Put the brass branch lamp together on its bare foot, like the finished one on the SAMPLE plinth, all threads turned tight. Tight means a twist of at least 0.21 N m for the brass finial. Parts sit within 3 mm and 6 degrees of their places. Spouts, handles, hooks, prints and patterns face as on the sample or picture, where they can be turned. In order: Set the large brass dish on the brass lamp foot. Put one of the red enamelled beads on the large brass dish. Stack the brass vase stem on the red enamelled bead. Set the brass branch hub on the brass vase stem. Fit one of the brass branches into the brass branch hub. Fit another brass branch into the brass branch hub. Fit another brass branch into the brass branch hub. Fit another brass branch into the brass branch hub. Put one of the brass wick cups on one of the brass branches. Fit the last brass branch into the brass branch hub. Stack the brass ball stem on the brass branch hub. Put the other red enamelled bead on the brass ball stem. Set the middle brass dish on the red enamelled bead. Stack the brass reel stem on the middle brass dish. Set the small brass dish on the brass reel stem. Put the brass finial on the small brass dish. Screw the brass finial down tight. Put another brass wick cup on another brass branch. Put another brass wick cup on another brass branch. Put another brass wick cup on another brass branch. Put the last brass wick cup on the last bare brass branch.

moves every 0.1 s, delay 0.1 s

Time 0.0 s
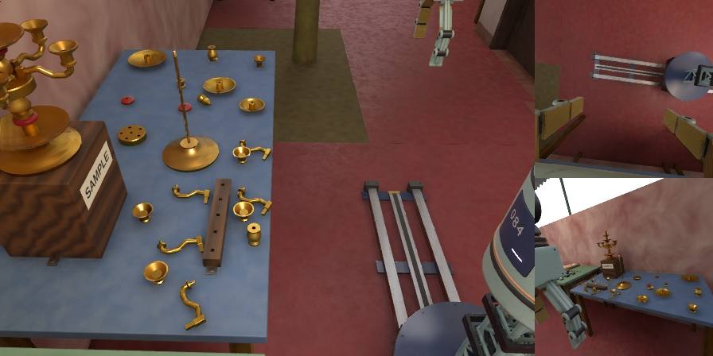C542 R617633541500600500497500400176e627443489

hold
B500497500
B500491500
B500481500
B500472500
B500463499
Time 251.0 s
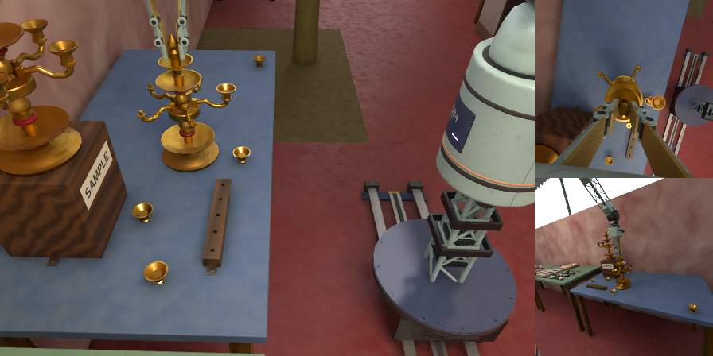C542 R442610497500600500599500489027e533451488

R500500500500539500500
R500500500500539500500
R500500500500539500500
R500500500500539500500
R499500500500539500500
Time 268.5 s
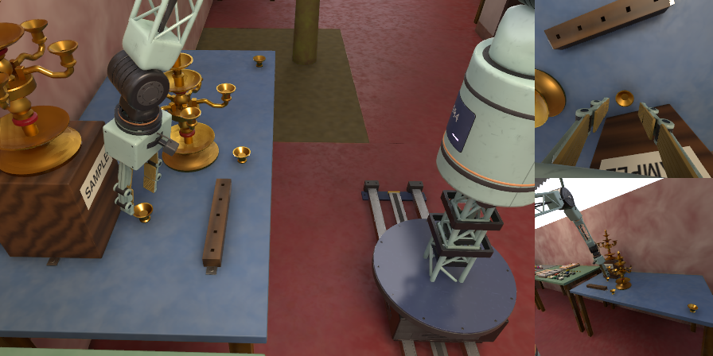C542 R422673431477597511456500410073e508494438

R500521500
R501518500
R500511500
R500504500
hold
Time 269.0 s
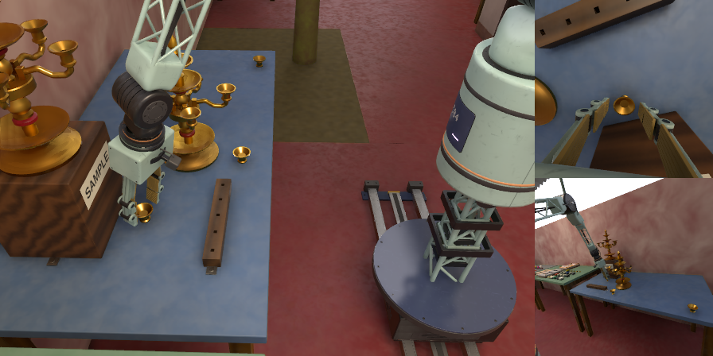C542 R422682431477597511456500410073e505501438

hold
hold
R500500500500500500460
R500500500500500500460
R500500500500500500460
hold
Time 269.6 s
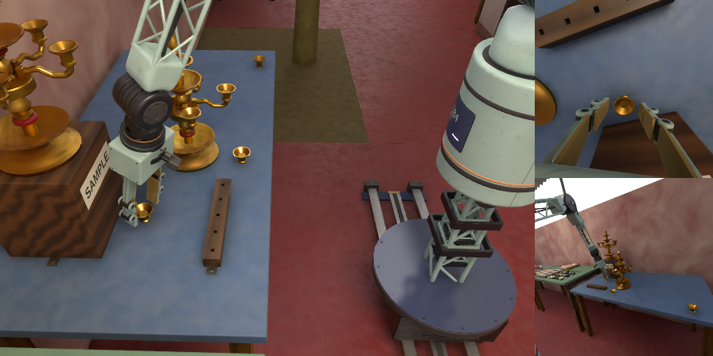C542 R422682431477597511456500410068e505502438

R500500500500500500460
R500500500500500500460
R500500500500500500490
R500500500500500500490
R500500500500500500490
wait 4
R500494500
R500487501
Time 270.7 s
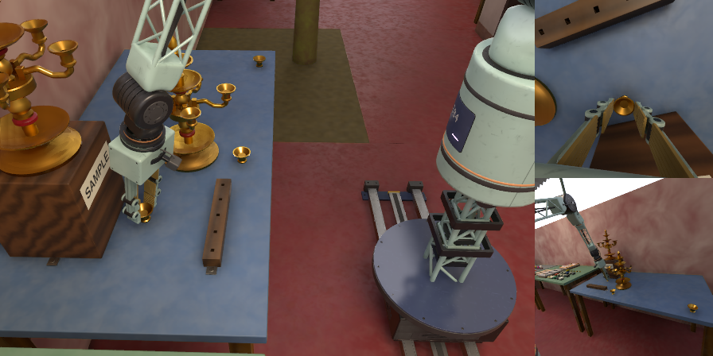C542 R422682431477597511456500410049e504502438

R501478504499498500500
R502471510499495501500
R504462520498491501500
R505457528498488501500
R504452534499486501500
